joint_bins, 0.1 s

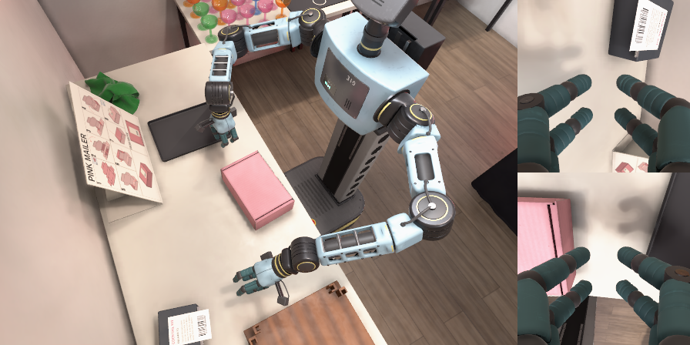R joints 73 34 -69 98 -102 103 -34, 480 -123 970, -1 1 -100, 7 -100 -1, 24, tips 19 -20 131, 19 20 131, -19 20 131, -19 -20 131. L joints 100 60 -120 86 -101 24 25, 659 336 945, 70 -17 -69, 68 -13 72, 22, tips 19 19 131, 19 -19 131, -19 -19 131, -19 19 131. Torso joints 701. Base. Camera 723 494 1886, -26 -42 -87, -86 50 2

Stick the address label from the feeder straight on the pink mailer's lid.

128 128 128 128 128 128 128 54 128 128 128 128 128 128 128 128 128 128 128 128 120 127 137 122 141 126 110 49 128 128 128 128 128 128 128 128 128 128 128 128 128 128 128 128
